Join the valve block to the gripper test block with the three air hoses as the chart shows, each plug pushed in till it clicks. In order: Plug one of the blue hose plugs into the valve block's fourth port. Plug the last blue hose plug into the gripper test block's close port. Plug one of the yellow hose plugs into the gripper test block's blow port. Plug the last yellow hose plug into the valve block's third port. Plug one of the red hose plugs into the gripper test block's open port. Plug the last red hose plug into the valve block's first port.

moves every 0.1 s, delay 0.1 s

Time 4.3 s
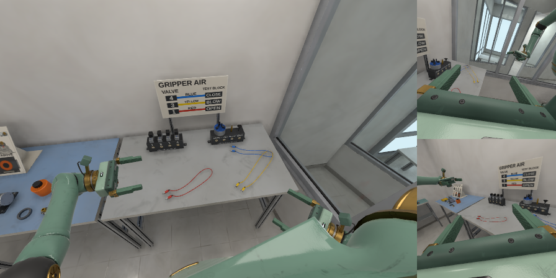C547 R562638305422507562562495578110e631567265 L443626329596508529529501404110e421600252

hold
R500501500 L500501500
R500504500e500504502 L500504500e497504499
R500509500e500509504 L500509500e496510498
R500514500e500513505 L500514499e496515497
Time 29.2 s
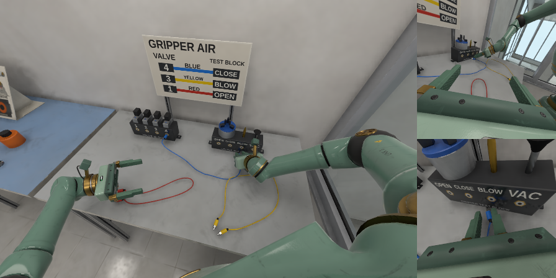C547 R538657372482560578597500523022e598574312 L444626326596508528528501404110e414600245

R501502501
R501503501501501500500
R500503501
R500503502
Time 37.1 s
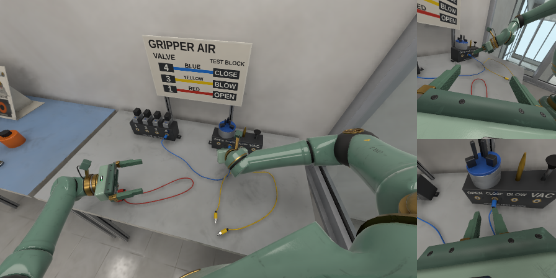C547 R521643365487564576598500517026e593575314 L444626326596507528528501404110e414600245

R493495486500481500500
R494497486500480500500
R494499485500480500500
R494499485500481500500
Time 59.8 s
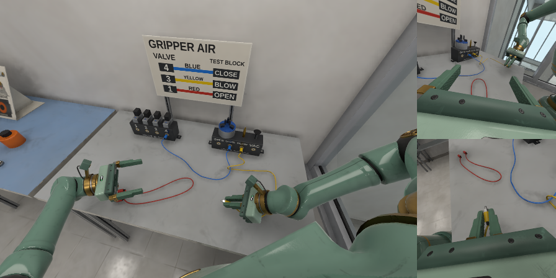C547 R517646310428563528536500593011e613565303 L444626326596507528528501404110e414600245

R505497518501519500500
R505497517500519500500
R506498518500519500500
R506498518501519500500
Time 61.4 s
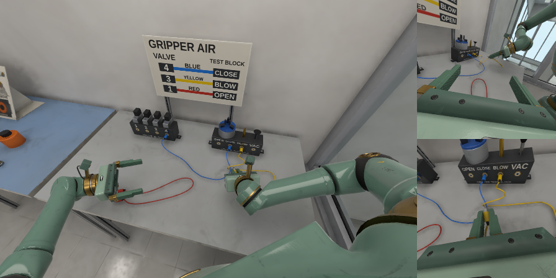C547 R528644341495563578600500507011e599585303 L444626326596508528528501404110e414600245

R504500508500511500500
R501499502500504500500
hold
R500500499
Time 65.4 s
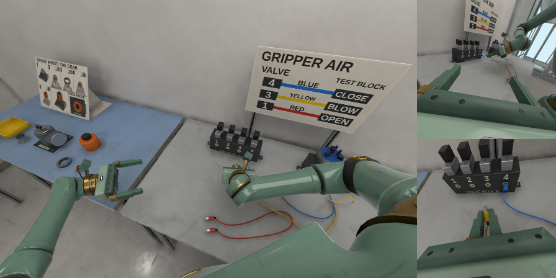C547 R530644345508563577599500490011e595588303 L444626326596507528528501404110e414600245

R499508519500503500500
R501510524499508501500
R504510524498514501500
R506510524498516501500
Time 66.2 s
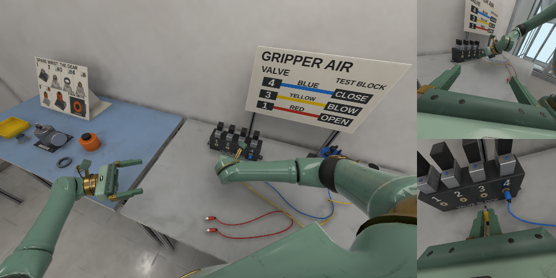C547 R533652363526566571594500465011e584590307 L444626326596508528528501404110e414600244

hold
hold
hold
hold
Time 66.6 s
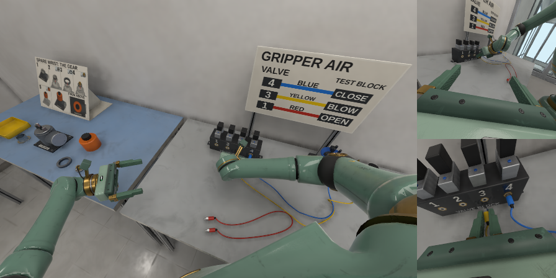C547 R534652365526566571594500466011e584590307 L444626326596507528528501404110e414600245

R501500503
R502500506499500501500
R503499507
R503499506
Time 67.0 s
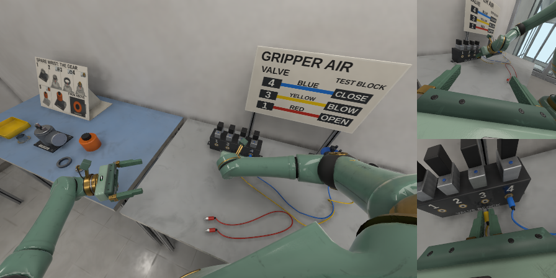C547 R534653367525566570594500466011e585589308 L444626326596507528528501404110e414600245

R502499505
R502499505
R503500506
R503500507
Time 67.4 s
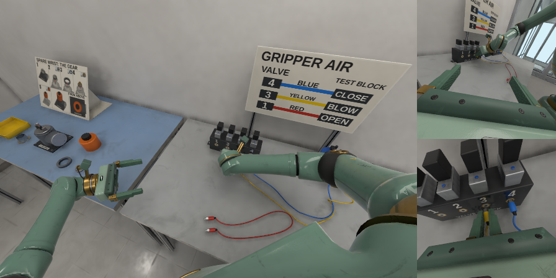C547 R535653369526566570594500466011e585589308 L444626326596507528528501404110e414600245

R502499508500500500500
R503499509
R503499510
R504499511
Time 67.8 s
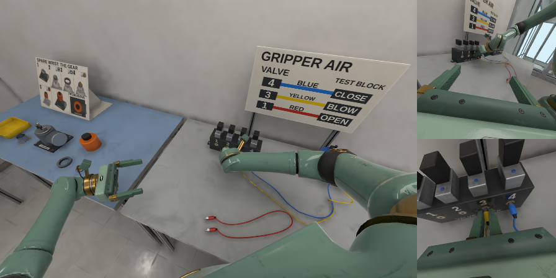C546 R536653371526567569594500466011e585588310 L444626326596507528528501404110e414600245

hold
hold
R500499503
R499499499
hold
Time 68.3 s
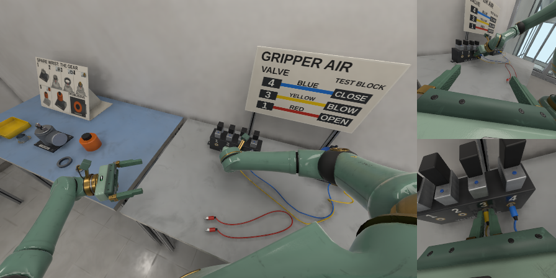C547 R536653371526567570594500465011e584588309 L444626326596507528528501404110e414600245

R499499499
hold
hold
R499499499500500500515
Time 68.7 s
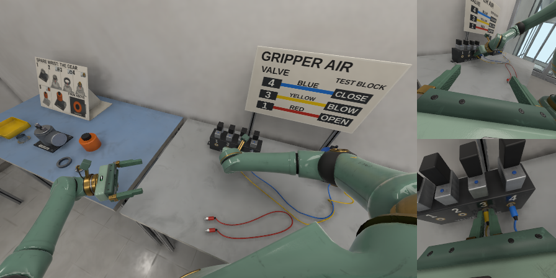C547 R536653371526566570594500466011e584588309 L444626326596508528528501404110e414600245

hold
R499499499
hold
hold
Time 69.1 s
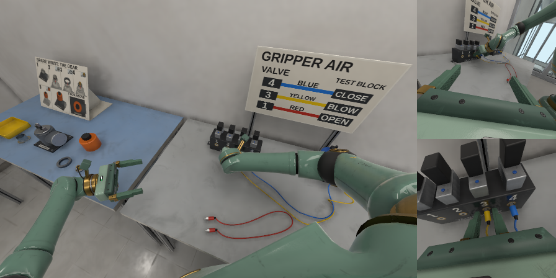C547 R536652371526567570594500466026e584588309 L444626326596507528528501404110e414600245

R500498499
R499496496
R496489488
R494483482500499500500
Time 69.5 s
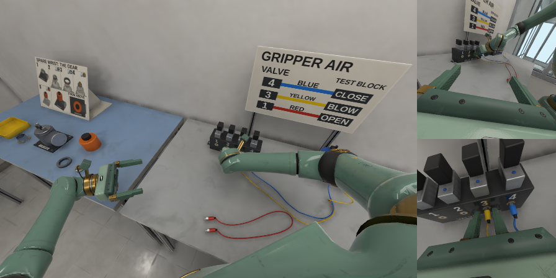C547 R535651370526567570594500466026e585588309 L444626326596507528528501404110e414600245

R493483480500493500500
R491486480500486500500e518489500
R491489481500482500500
R491491481500481500500
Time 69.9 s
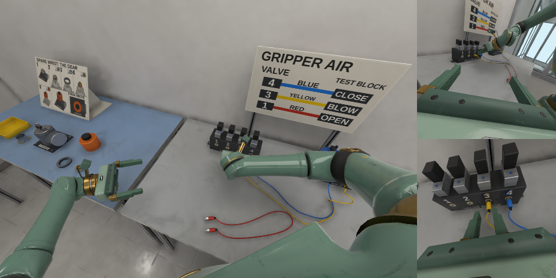C547 R531644360512567574598501483026e592584308 L444626326596507528528501404110e414600245

R491492480501481500500
R491493479501481500500
R491495479500481500500
R491496479500480500500
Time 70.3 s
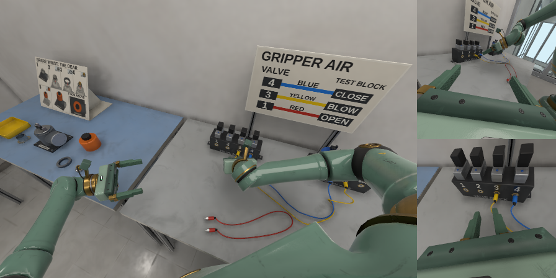C547 R527641351491566575599501511026e600579306 L444626326596507528528501404110e414600245

R492497478500480501500
R492497477500481501500
R492498476500481500500
R491500476500481500500
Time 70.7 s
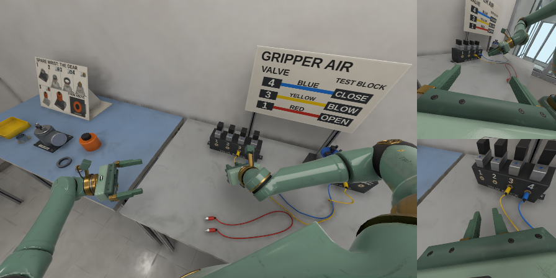C547 R524639342472565570593501536026e605575305 L444626326596507528528501404110e414600245

R491501476500481500500
R492501476500481501500
R493502476500480501500
R492502476500480500500
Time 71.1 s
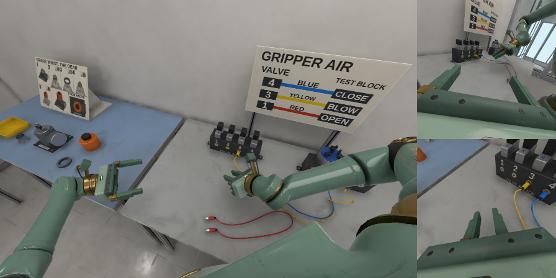C547 R520640330451565558577501564026e611570302 L444626326596507528528501404110e414600245

R492503476500481500500
R492504476500481501500
R492505476500481501500
R491506476500481500500
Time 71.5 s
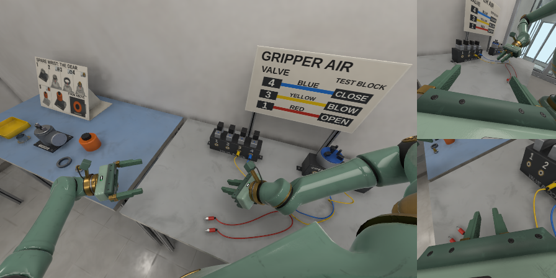C547 R517641320436564542556501583026e614568301 L444626326596507528528501404110e414600245

R490507477500481500500
R489508478500480500500
R489509479500480500500
R488510480500481501500
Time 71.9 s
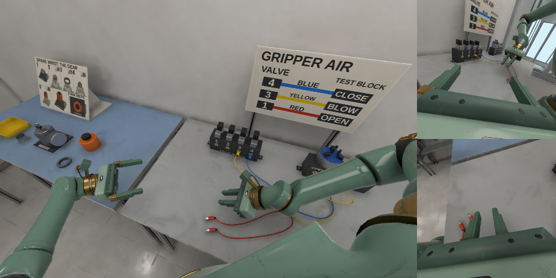C547 R512645310426564522529501596026e612568303 L444626326596507528528501404110e414600245

R488512481500481501500
R488514483500481500500
R488515486500481500500
R487515488500481500500
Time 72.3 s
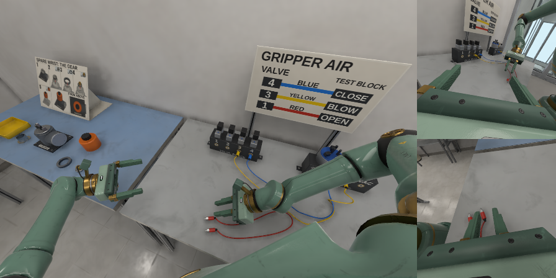C547 R507651303422563500501500600026e605570308 L444626326596508528528501404110e414600245

R487516490500485500500
R489515493500491500500
R493509496500495500500
hold
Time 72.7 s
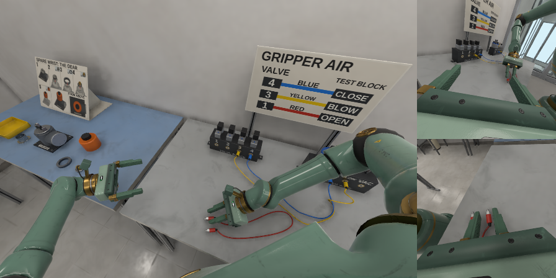C547 R502657300423563488485500599026e598573312 L444626326596508528528501404110e414600244

hold
hold
hold
R500501500
R501503500500501499500
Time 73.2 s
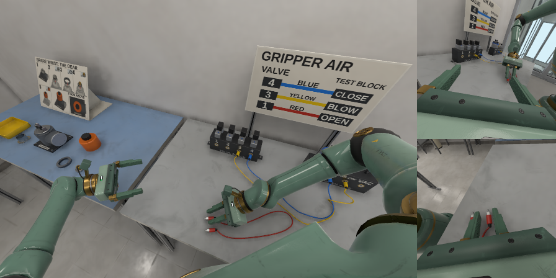C547 R502657300423563488485500599026e598573312 L444626326596507528528501404110e414600245

R501504500
R501505500501502500500
R501505500
R501505501500501500500
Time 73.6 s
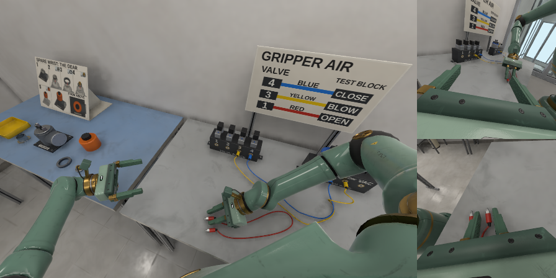C547 R503659300423563490487500599026e598574311 L444626326596507528528501404110e414600244

R500505500500501500500
R500505500
R500505500
R500505500
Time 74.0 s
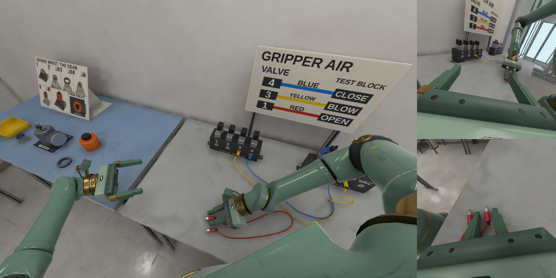C547 R503661300423563490488500599027e598577310 L444626326596508528528501404110e414600245

R500500500
hold
hold
hold
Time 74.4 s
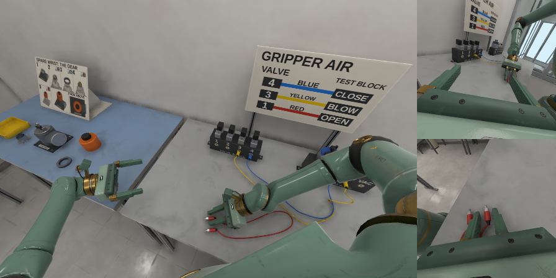C547 R503661300423563490487500599027e598577309 L444626326596507528528501404110e414600244

hold
hold
R500500500500500500473
hold
hold
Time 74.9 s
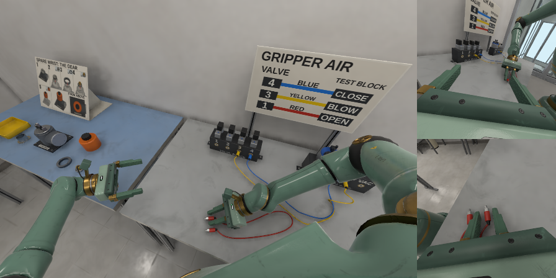C547 R503661300423563490488500599012e598577309 L444626326596507528528501404110e414600245

hold
hold
hold
hold
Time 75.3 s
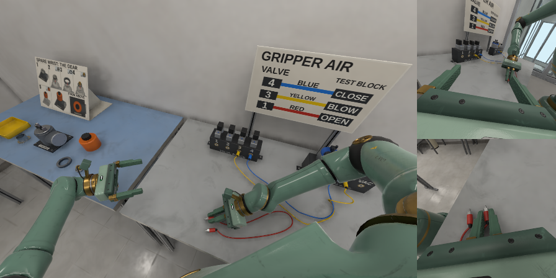C547 R503661300423563490488500599011e598577309 L444626326596507528528501404110e414600245

R502489500500501500500
R505478501500503500500
R511474502500509500500
R518476503500515500500
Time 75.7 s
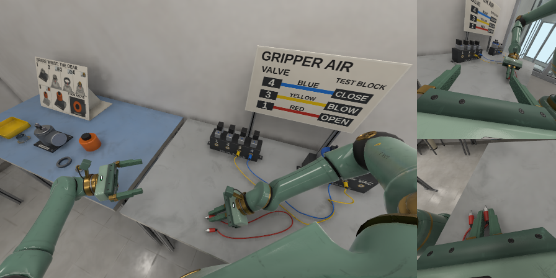C547 R504655300423563493491500600011e602571310 L444626326596507528528501404110e414600244

R524479504500518500500
R528483505500518501500
R530488506500518501500
R532491506501519500500
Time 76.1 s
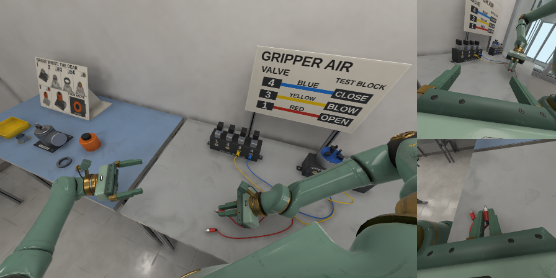C547 R515647303424563513517500598011e616567299 L444626326596507528528501404110e414600245

R533493506501519500500
R533495506500518501500
R534497506500518501500
R534498506501519500500
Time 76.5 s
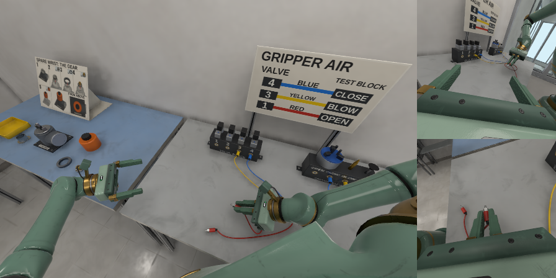C547 R529644306430563534544500590011e624562290 L444626326596507528528501404110e414600245

R534499506501519500500
R535500506501519500500
R535501505500518500500
R535501504500518500500
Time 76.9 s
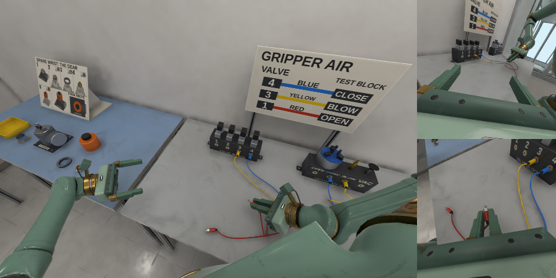C547 R544644309443563552567500574011e627558286 L444626326596507528528501404110e414600245

R535501505500519500500
R536501505500519500500
R535502505500519500500
R535502506501519499500
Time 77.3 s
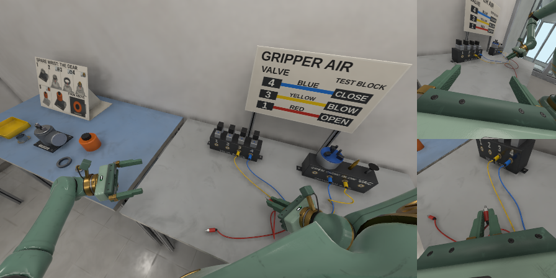C547 R560645311459563566585501553011e629555284 L444626326596507528528501404110e414600245

R536502507501519499500
R536502507500519500500
R535502508500519500500
R535503509500518500500
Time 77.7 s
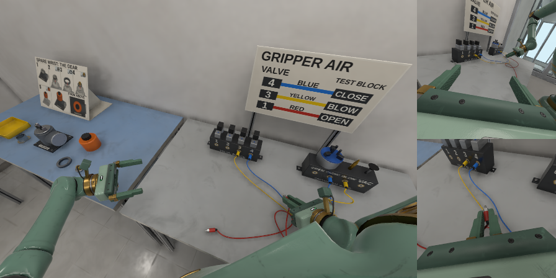C547 R575646314479563575596500527011e629553284 L444626326596507528528501404110e414600245

R535503510500518500500
R534503510500519499500
R533504512500519499500
R532505513500519500500
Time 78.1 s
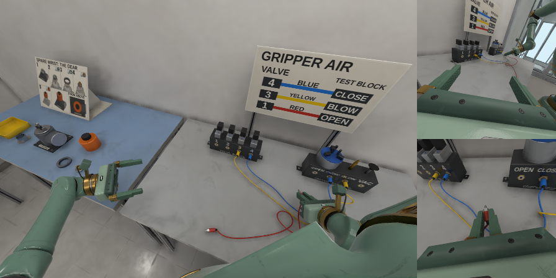C547 R588647318497563577600500503011e630552284 L444626326596508528528501404110e414600245

R531505516500519500500
R529505517500519500500
R526506519500516500500
R522506521500512500500
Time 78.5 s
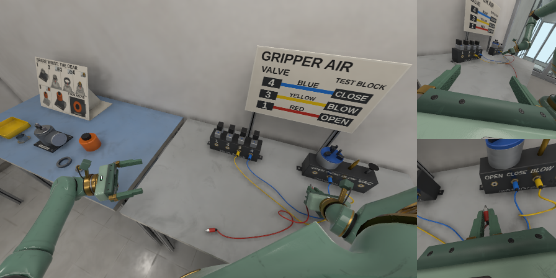C547 R603650326521563575596500473011e629553285 L444626326596508528528501404110e414600245

R515505520500507500500
R510504515
R505503508
hold
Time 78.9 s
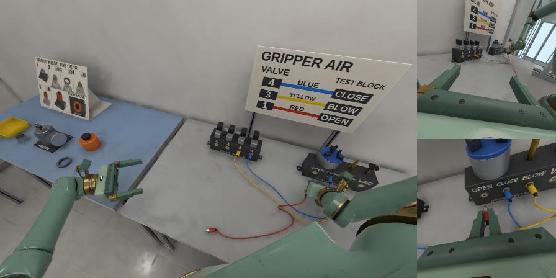C547 R609652334528563572593500464011e628554285 L444626326596508528528501404110e414600244

hold
hold
R500499500
hold
hold
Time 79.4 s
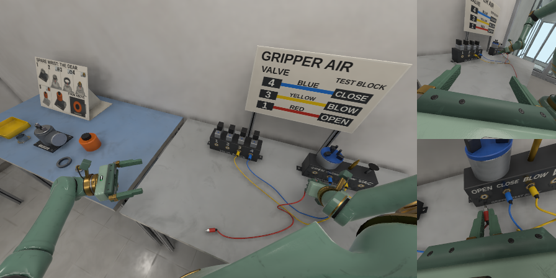C547 R609652334527563572594500465011e628554285 L444626326596508528528501404110e414600245

hold
R502500504497500501500
R505500509495499502500
R505499511
R504499510
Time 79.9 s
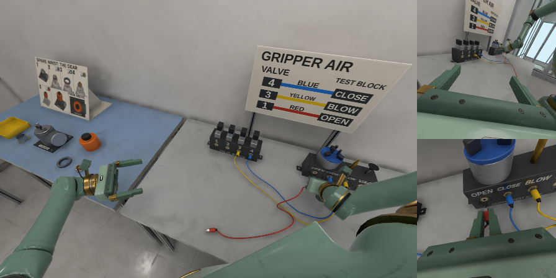C547 R611653337526567570594500465011e629552286 L444626326596507528528501404110e414600244

R503499508
R503499506
R503499506
R503499507
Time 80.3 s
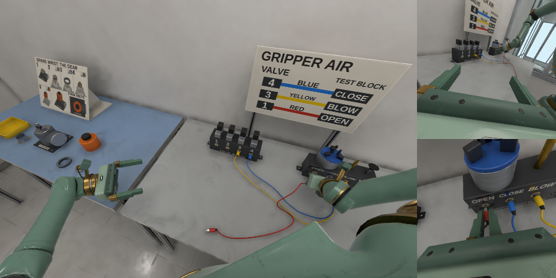C547 R612653340525567570594500466011e629552286 L444626326596507528528501404110e414600245

R503499508500500500500
R503499509
R504499510
R504499511
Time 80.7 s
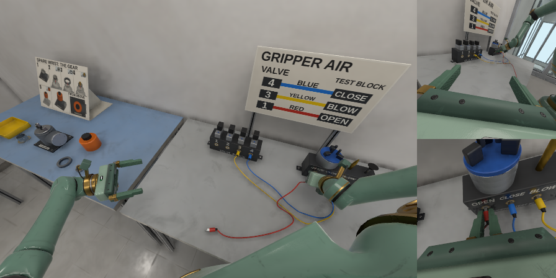C546 R613653342525568569594500465011e629552287 L444626326596507528528501404110e414601245

hold
hold
hold
R501499503
R500499499
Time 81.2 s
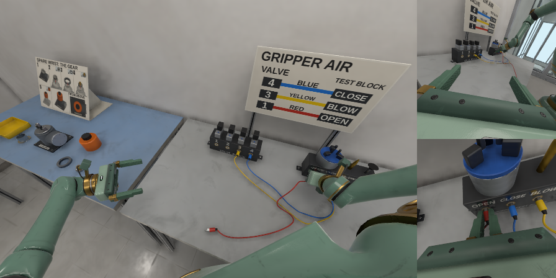C546 R613653343525568569594500465011e629552287 L444626326596507528528501404110e414600245

R499499498
hold
hold
R499499499500500500516
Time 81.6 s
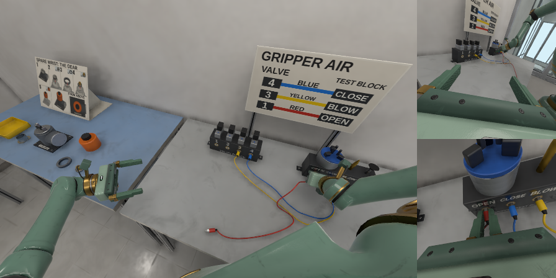C547 R612653342526567569594500465011e629552286 L444626326596508528528501404110e414600245

hold
R500498499
R500499499
R500499499
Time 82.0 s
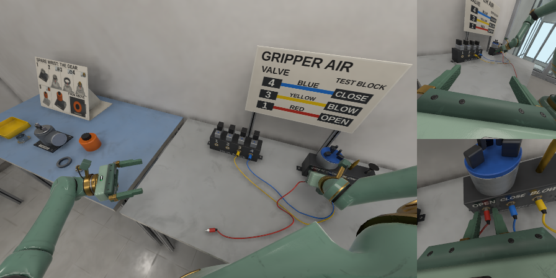C547 R612652342526567569594500465027e629551286 L444626326596507528528501404110e414600245

R499498498
R497493494
R492485487
R486480483500496500500
